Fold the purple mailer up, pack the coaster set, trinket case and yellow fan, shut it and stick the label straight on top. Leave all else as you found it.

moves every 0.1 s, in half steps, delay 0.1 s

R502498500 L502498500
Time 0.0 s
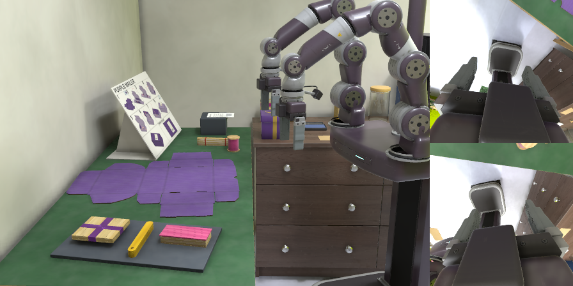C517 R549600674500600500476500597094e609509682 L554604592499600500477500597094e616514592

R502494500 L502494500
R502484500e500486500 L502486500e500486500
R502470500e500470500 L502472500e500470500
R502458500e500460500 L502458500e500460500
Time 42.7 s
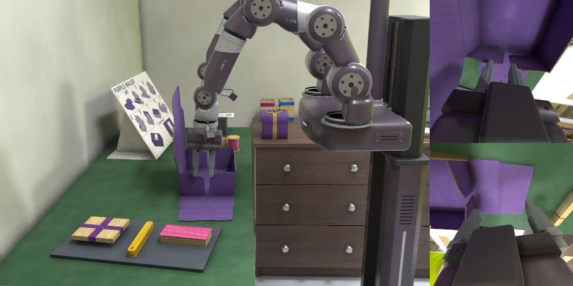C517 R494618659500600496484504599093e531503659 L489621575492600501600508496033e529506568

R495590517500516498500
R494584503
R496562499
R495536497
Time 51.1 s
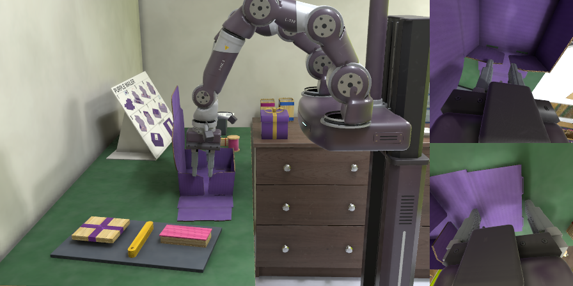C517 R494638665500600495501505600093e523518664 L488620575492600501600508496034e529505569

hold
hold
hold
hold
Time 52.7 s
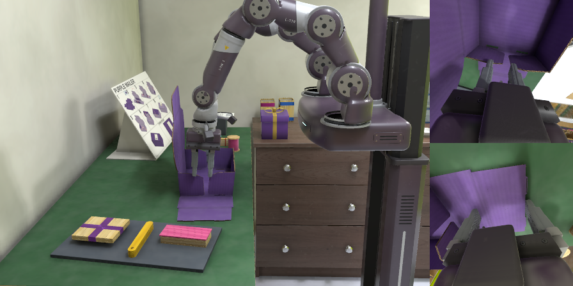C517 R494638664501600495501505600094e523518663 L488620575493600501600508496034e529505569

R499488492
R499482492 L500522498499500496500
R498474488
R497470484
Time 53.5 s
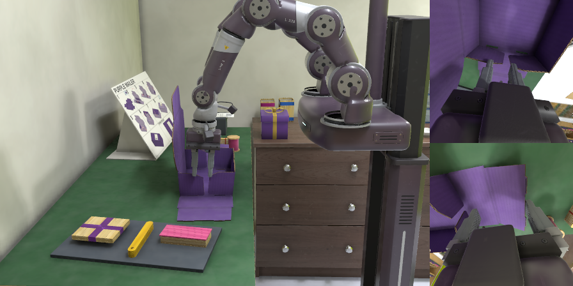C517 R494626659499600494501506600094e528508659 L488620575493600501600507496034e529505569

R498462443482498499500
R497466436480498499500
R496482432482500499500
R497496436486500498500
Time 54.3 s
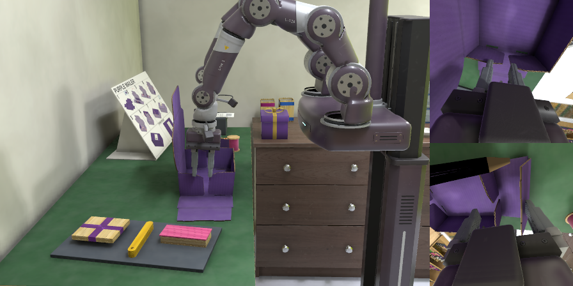C517 R494619642500598480501520598093e531505654 L488620575493600501600507496034e529505569

hold
R497490541498500500482
R496482586498500500460
R496492608496500499464
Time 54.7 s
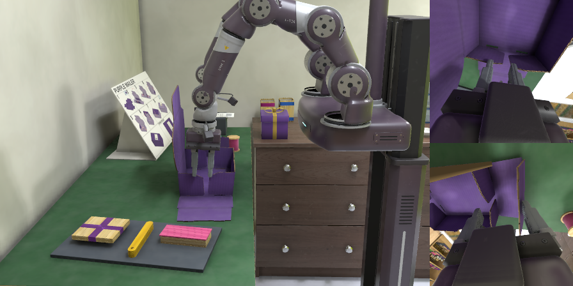C517 R494617650499598479501521598054e532504660 L488620575493600501600507496034e529505568

R498508608496500499462
R500522606494500499500
R503532599490500500484
R507552576484500501500
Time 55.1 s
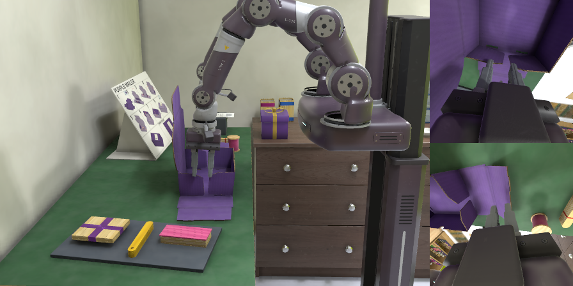C517 R494621672500596472501528596000e531509675 L488620575493600501600507496034e529505568

R508568547476500502500
R506566509471504509500
R501548484470508517500
R499510468471510519500
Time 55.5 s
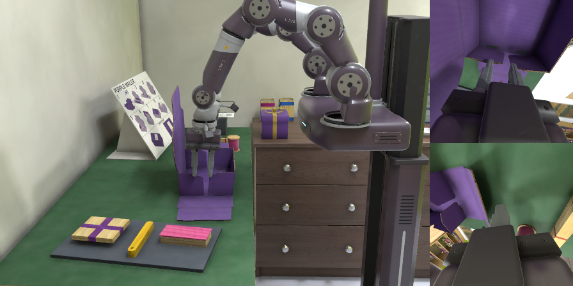C517 R496633676494589454501546589000e529522687 L488620575493600501600507496034e529505568

R498476462472508515510
R496460452473506511508
R497460446479504506521
R498462440484502503500
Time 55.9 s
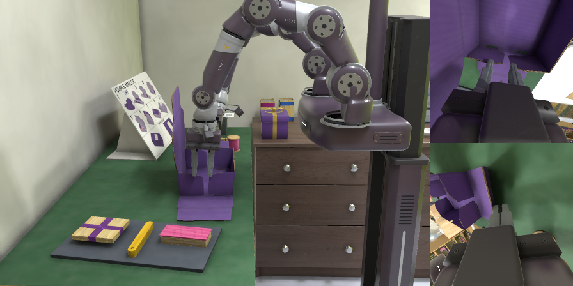C517 R496627667485578440500561579011e532521687 L488620575493600501600507496034e529505568

R497470436492500499540
R497478436496500501533
R497484438498500500531
R499490433
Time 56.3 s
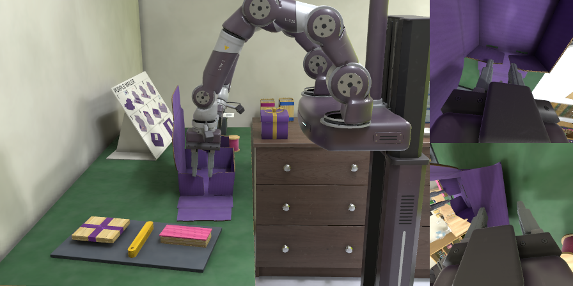C517 R496622654484576437500564577082e532516679 L488620575493600501600507496034e529505569

R498494427502498498500
R502496429507496495500
R503498435515492491486
R508498442525488481500
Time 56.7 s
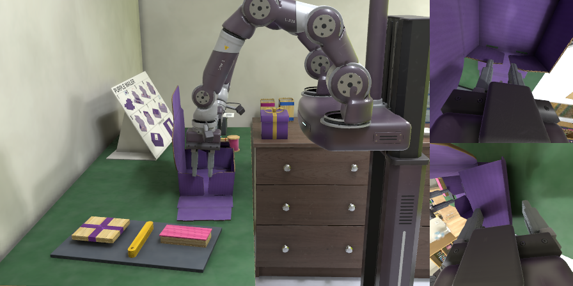C517 R496621640488580441501560580070e531512668 L488620575493600501600507496034e529505569

R514498451536484474487
R520500460542484471500
R523504468541486469496
R525510479541488467500 L500522498
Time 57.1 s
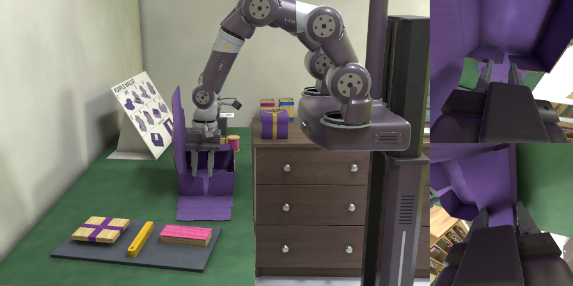C517 R499620632507592461501539592054e529508657 L488620575493600501600507496034e529505569

R525516490543490468500
R522520496546494470500
R520524501546498474496
R515532506529498481500
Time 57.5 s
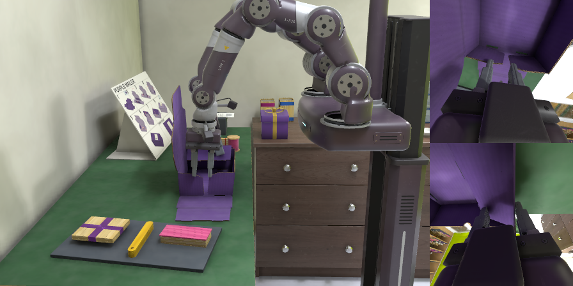C517 R505624630532595495501505600050e524512641 L488620575493600501600507496034e529505569

R510538510512498486491
R505538515502500487500
R501536518500500490488 L500520500499498496504
R499526520498500490500 L500516500
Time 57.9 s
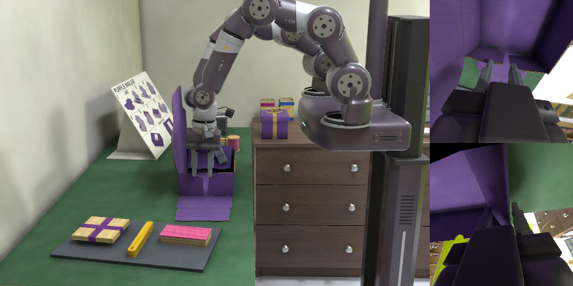C517 R506630632539592500501500600033e520519640 L488620575493600501600507496034e529505568

R500518522501500492480 L502510500497500496505
R499510516501500494500 L502504500
R501508508 L502500502499500496500
L502498500
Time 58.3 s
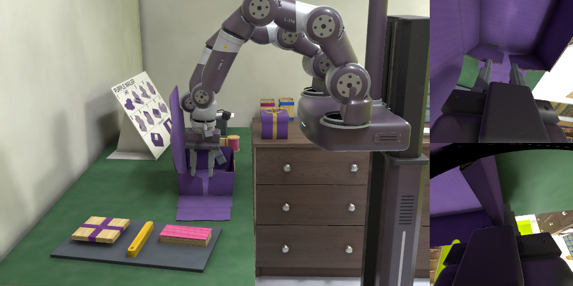C517 R505632635544590499501501600015e518523642 L488620575493600500600507496039e530505569

R503510504500500500495
R503516504
R503520504
R502526502
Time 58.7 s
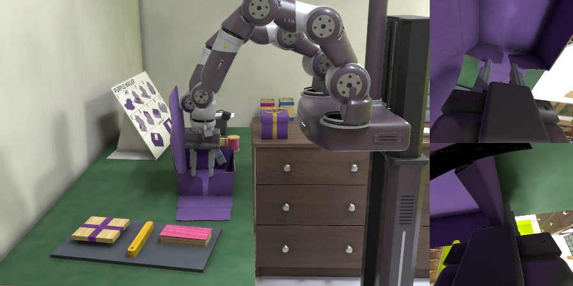C517 R505633635543590499502501600014e518523642 L488620575494600500600506496039e530505569

R504528501 L498500502
R504530501
R506532499
R508530499
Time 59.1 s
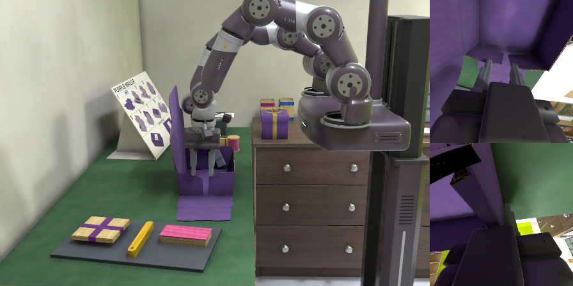C517 R505635635540592499502500600014e517524642 L488620575494600500600506496039e529505569

R510528498500498490500
hold
hold
hold
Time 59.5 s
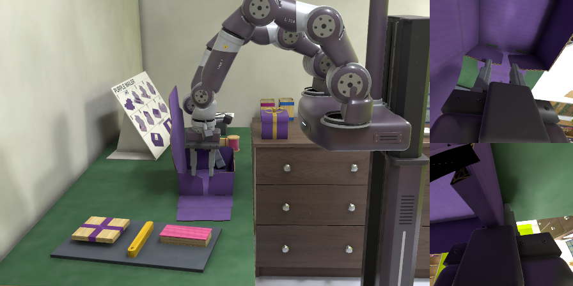C517 R504635635539592499501500600013e518524642 L488620575494600500600506496039e529505569

hold
L498500498
hold
R511524496
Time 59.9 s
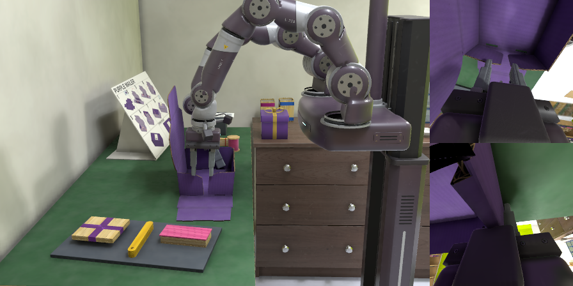C517 R504635635538592499501500600014e518524642 L488620575494600500600506496039e529505569

hold
hold
hold
hold
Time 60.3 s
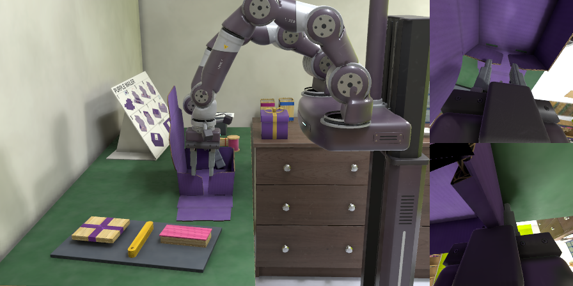C517 R504635635538592499501500600014e518524642 L488620575494600500600506496039e529505569

hold
hold
hold
hold
